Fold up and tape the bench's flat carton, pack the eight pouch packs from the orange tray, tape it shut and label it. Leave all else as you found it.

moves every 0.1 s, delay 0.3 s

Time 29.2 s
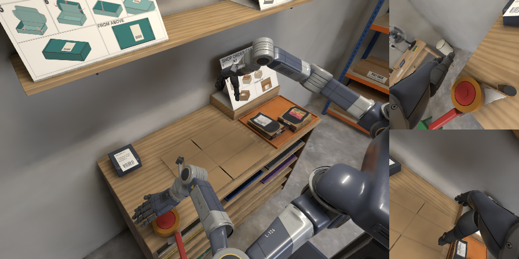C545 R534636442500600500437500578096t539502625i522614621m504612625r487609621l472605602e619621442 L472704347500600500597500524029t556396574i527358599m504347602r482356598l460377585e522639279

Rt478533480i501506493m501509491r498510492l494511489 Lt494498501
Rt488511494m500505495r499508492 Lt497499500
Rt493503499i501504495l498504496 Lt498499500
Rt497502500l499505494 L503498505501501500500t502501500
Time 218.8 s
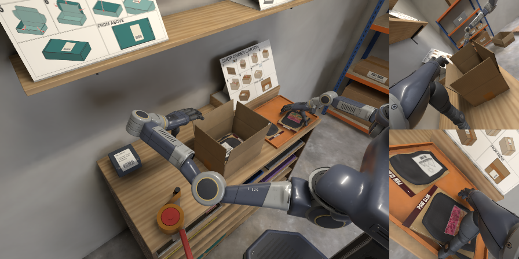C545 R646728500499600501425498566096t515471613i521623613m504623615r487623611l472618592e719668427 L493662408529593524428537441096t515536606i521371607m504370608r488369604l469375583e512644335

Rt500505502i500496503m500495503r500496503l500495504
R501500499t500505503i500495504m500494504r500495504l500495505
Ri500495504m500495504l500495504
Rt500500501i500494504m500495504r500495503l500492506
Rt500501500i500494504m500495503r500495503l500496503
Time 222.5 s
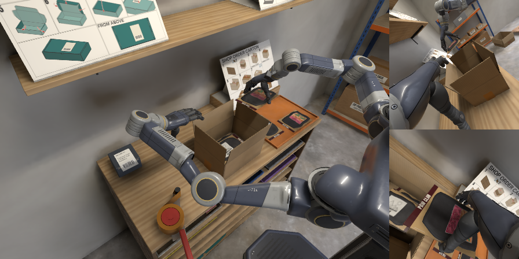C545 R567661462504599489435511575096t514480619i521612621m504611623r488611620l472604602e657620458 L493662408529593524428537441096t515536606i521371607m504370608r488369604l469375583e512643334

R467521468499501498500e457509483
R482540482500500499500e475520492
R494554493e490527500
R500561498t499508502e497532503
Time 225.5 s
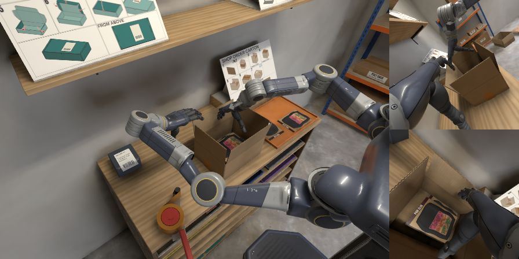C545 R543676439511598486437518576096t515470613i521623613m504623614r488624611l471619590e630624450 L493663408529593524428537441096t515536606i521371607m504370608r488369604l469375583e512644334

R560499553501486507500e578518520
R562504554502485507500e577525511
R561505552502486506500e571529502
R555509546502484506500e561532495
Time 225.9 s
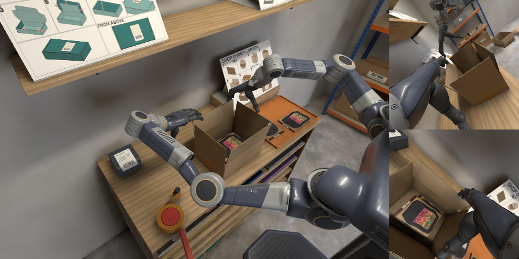C545 R557661452507599489428513568096t515470613i521623613m504623614r488624611l471619590e650620457 L493663408529593524428538441096t515536606i521371607m504370608r488369604l469375583e512644334

R547516538502480506500
R538526529502476504500
R530536520503472503500
R524543511503469502500
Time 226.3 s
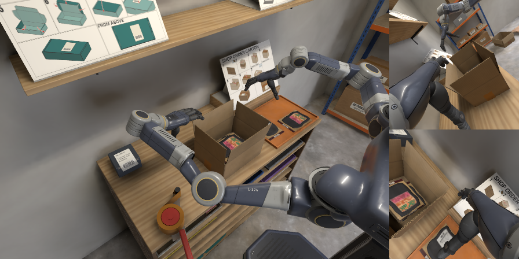C545 R582664475499600492413503549096t515470613i521623613m504623614r488624611l471619590e682631459 L493662408529593524428537441096t515536606i521371607m504370608r488369604l469375583e512644334

R519544507503469502500e499530494
R516544505504468501500e491522497
R514545503504467500500e484518500
R512546502504467499500e478514503
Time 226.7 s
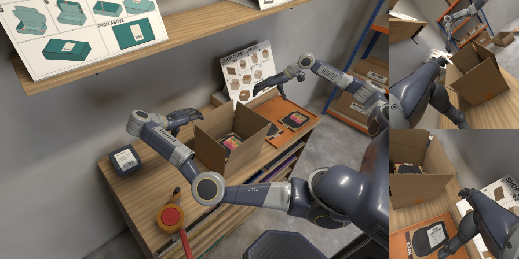C545 R596678485496600494401496511096t515470613i521623613m504623614r488624611l471619590e691650455 L493662408529593524428537441096t515536606i521371607m504370608r488369604l469375583e512644335

R511546502504468498500e474510504
R508534500503475499500e477506504
R504515499501488500500
hold
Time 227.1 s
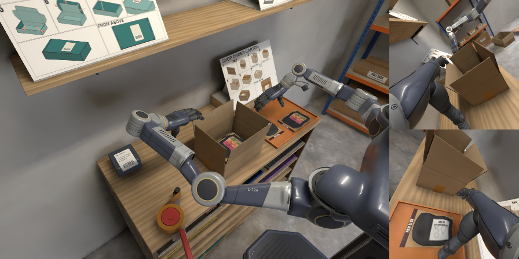C545 R602698487497600497407496463096t515470613i521623613m504623614r488624611l471619590e686658454 L493663408529593524428537441096t515536606i521371607m504370608r488369604l469375583e512644334

hold
hold
R503522502
R505543504
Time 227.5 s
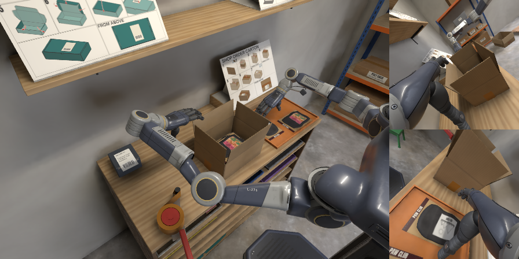C545 R604708487498600498418497443096t515470613i521623613m504623614r488624611l471619590e681660455 L493662408529593524428537441096t515536606i521371607m504370608r488369604l469375583e512644334

R505546503500499500500
R504537503e491510497
R503526501
R503516501
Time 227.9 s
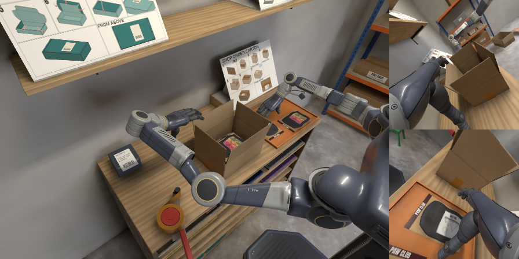C545 R605719489498600498418498443096t515470613i521623613m504623614r488624611l471619590e678666453 L493663408529593524428537441096t515536606i521371607m504370608r488369604l469375583e512644335

R504508501
R507505503t499501500
R511505506
R514505508t500501500i500499500
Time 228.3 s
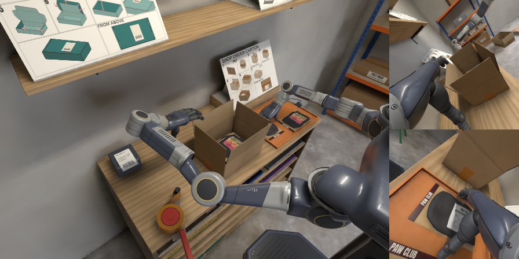C545 R606729490498600499418498442096t515470613i521623613m504623614r488624611l471619590e676668452 L493662408529593524428537441096t515536606i521371607m504370608r488369604l469375583e512644334

R514505508m500499501
R514504507
R511503505t501503502m500497502
R508503504r500499500
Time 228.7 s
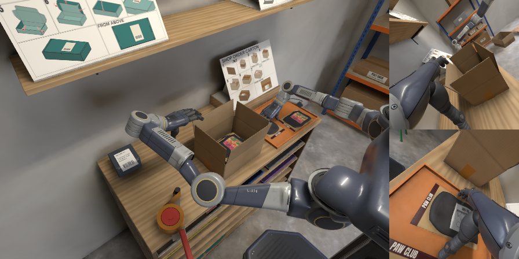C545 R609730492499600499419499442096t514469612i521623613m504625613r488624611l471619590e677668452 L493663407529593524428537441096t515536606i521371607m504370608r488369604l469375583e512644335

R504498501i500499501
R500493498t501502501
R496486495
R494481493t500499500m500500499
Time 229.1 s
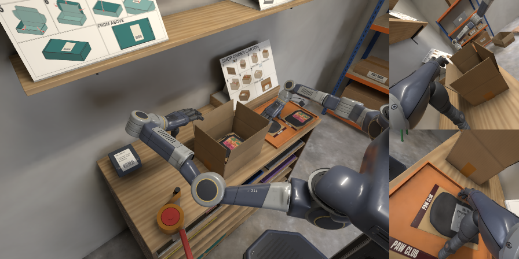C545 R612730494499600500419499442096t515471613i521622613m504623615r488624611l471619590e677667452 L493663407529593524428538441096t515536606i521371607m504370608r488369604l469375583e512644335

R495486494m500501499
R498494497
R500499499500500500500t500499499e498496502
hold
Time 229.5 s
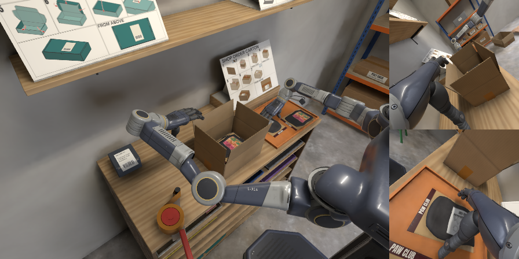C545 R611725493499600499418498442096t515472614i521622614m504622615r488623611l471619590e679666453 L494662408529593523428537441096t515536606i521371607m504370608r488369604l469375583e512644335

hold
R498503501500495500500
R496507502500490500500
R496512501500493500500
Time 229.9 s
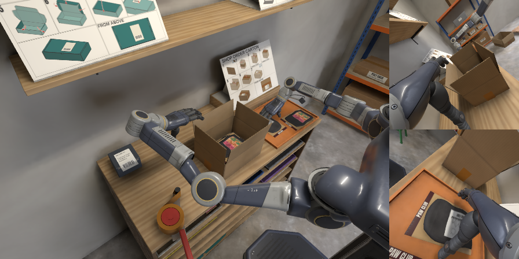C545 R610724492499600499418498442096t515471613i521622614m504623614r488623611l471619590e679665453 L493662408529593524428537441096t515536606i521371607m504370608r488369604l469375583e512644335

R499514499
R499511496
R496505494
R493502492
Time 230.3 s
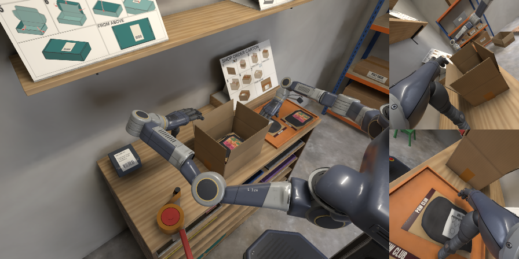C545 R608727493499600498424498435096t515471613i521622614m504623614r488623611l471619590e672665454 L493663408529593524428537441096t515536606i521371607m504370608r488369604l469375583e512644334

R491501491
R493501492t500502501
R496500495
R500495499
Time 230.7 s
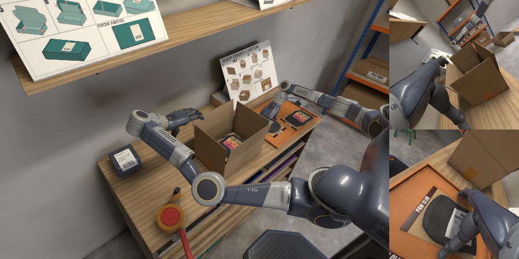C545 R607731491499600499424498435096t515470612i521622614m504623614r488623611l471619590e672667453 L493662408529593524428537441096t515536606i521371607m504370608r488369604l469375583e512644334

R503490501t500503502r500501500
R507484504
R509481506t500499500e503488504
R507487503t500499499
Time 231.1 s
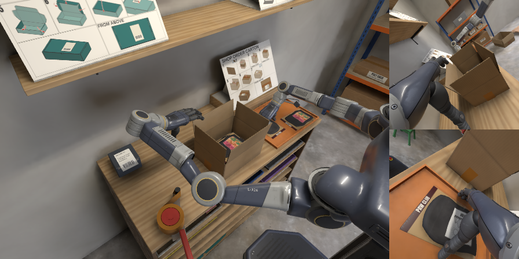C545 R605730490499600499424498435096t515471613i521622614m504623615r488623611l471619590e672667453 L493663408529593523428537441096t515536606i521371607m504370608r488369604l469375583e512644335

R503495501
hold
hold
R502508500
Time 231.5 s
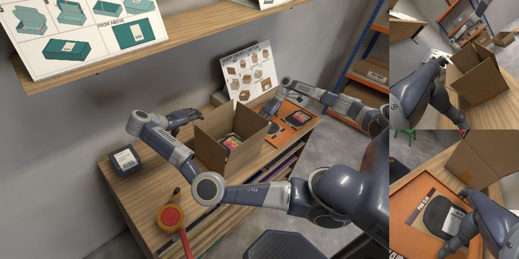C545 R607724492499600499424498435096t515471613i521622614m504623614r488624611l471619590e674664454 L493662408529593524428537441096t515536606i521371607m504370608r488369604l469375583e512644334

R504516501
R504516502
R504510502
R505505503
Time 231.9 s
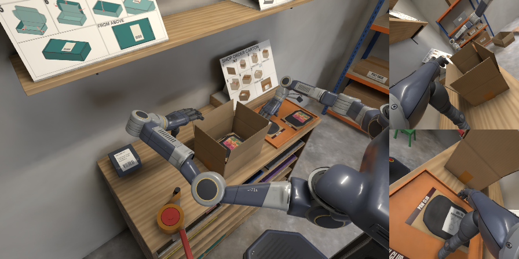C545 R607725492499600499424498435096t515471613i521622614m504623614r488624611l471619590e673664454 L493663408529593524428537441096t515536606i521371607m504370608r488369604l469375583e512644334

R507504504
R509504506
R511503507m500497502
R509503506501500499500i500496502m500495502
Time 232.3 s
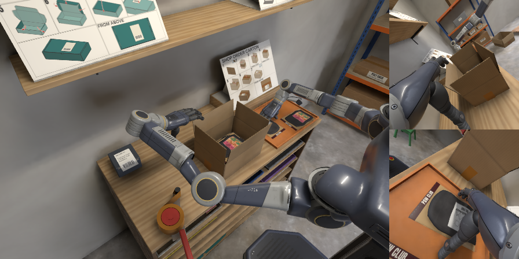C545 R609730493498600498424497435096t515471613i521624613m504625613r488624611l471619590e671666454 L493662408529593524428537441096t515536606i521371607m504370608r488369604l469375583e512644334

R506502503m500494503
R502497499i500495503r500499501
R498490496i500495503m500494503
R495484494
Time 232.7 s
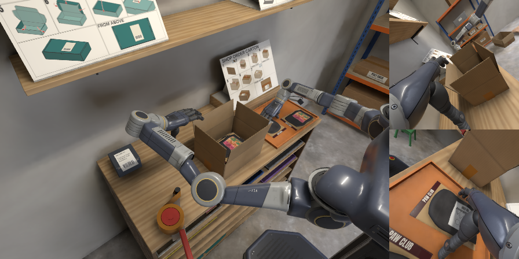C545 R611731495497600498424496435096t515471613i521625611m504627613r488624610l471619590e670665454 L493663407529593524428537441096t515536606i521371607m504370608r488369604l469375583e512644334

R494482493i500500501m499500500
R496488495i500502499m500502499
Rm500503499
hold
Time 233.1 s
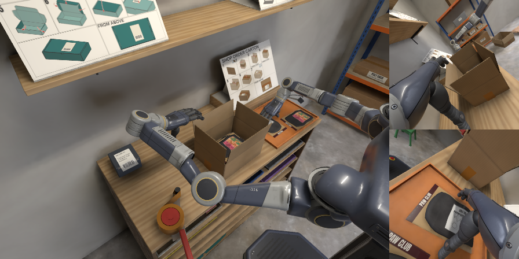C545 R610727494498600499424498435096t515471613i521620615m504620616r488623611l471619590e672665454 L493663408529593523428537441096t515536606i521371607m504370608r488369604l469375583e512644335

hold
hold
R499508497500501500500e497501500
R498516495e496504499
R497515494500501500500
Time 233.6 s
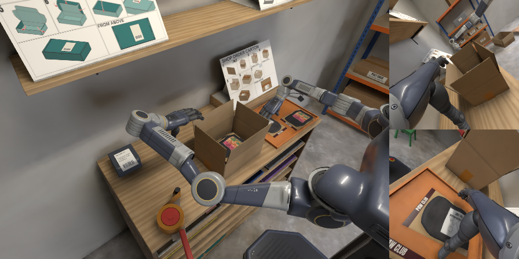C545 R609724494499600499424498435096t515471613i521622614m504623615r488623611l471619590e673664454 L493662408529593524428537441096t515536606i521371607m504370608r488369604l469375583e512644334

R496509495
R494505493
R492502492
R492502492
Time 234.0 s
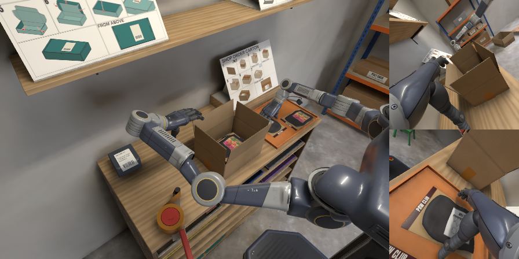C545 R608729492499600499423498436096t515471613i521622614m504623615r488623611l471619590e673666454 L493663408529593524428537441096t515536606i521371607m504370608r488369604l469375583e512644334

R494501494
R499496497t500503502
R503491500t500504503
R507484504r500500499
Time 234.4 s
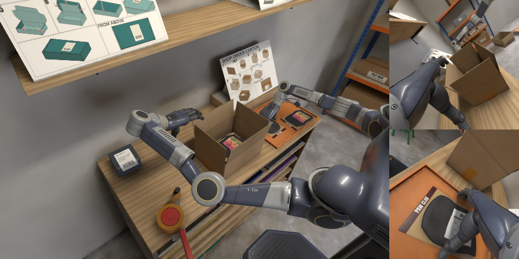C545 R605731490499600499423499436096t515468611i521622614m504623615r488623611l471619590e672667453 L493662408529593524428537441096t515536606i521371607m504370608r488369604l469375583e512644335

R509480506t500500501
R507487503t500499500
R503495500t500499499
hold
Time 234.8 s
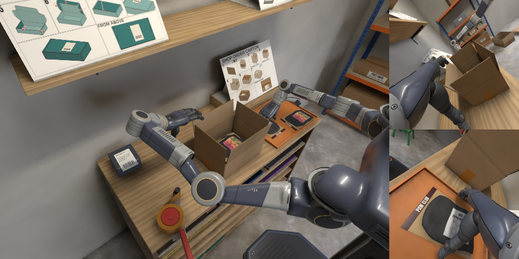C545 R606727490499600499423498436096t515472614i521622614m504623615r488623611l471619590e673666453 L493663408529593523428537441096t515536606i521371607m504370608r488369604l469375583e512644335

hold
hold
R503509501
R505517503
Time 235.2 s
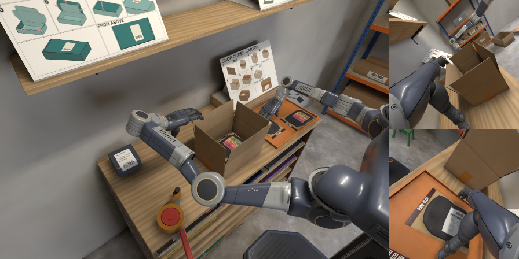C545 R607724491499600499423498436096t515471613i521622614m504623615r488623611l471619590e674665454 L493662408529593524428537441096t515536606i521371607m504370608r488369604l469375583e512644334

R505516503
R505510503
R507505503
R509504505
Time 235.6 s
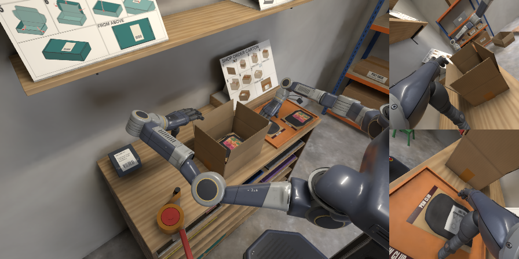C545 R608728492499600499423498436096t515471613i521622614m504623615r488623611l471619590e673666454 L493662408529593524428537441096t515536606i521371607m504370608r488369604l469375583e512644334

R509504506m500497501
R508503504m500495502
R504498501i500496502m500494502e501495502
R500492498i500495503r500500501
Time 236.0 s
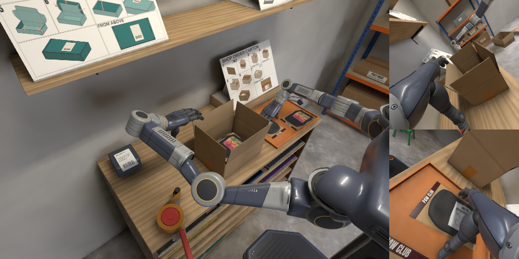C545 R610730494498600498423497436096t515471613i521625612m504627613r488623610l471619590e671666454 L493662407529593524428537441096t515536606i521371607m504370608r488369604l469375583e512644334

R496485494m500495502
R493481492i500499500m500499500
R495486494i500501499m500502500
Ri500502499
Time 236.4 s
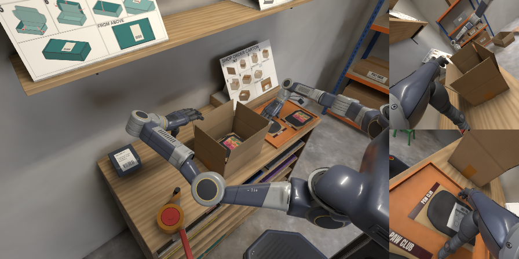C545 R611729495498600498423498436096t515471613i521622614m504622614r488623611l471619590e673665454 L493663408529593523428537441096t515536606i521371607m504370608r488369604l469375583e512644335

hold
hold
hold
R501499499
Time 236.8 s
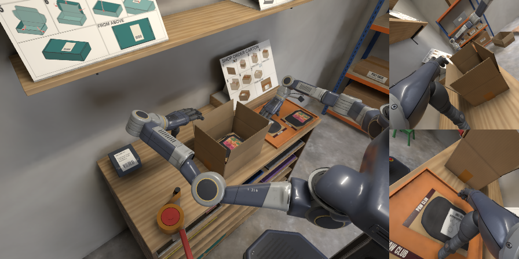C545 R609724493499600499423498436096t515471613i521622613m504623615r488623611l471619590e675664454 L493662408529593524428537441096t515536606i521371607m504370608r488369604l469375583e512644334

R501503499
R501512498500501500500
R501516498500502500500
R500514499
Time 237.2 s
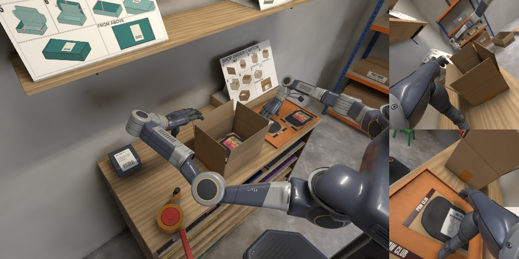C545 R609724493499600499423498436096t515471613i521622613m504623615r488623611l471619590e675664454 L493662408529593524428537441096t515536606i521371607m504370608r488369604l469375583e512644334

R501509499
R501504498
hold
hold
